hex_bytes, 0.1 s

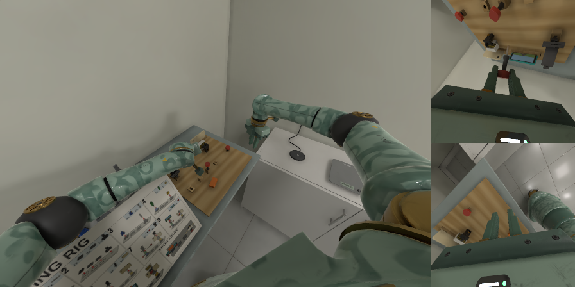R 185 476 529, -1 100 0, 49 1 -87, 20. L -120 471 468, -6 67 74, -90 29 -33, 23. Base. Camera 1526, 0 67 74, 100 0 0

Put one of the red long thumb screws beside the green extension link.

800800800800800800D166C98347798218336ADFFF800800800
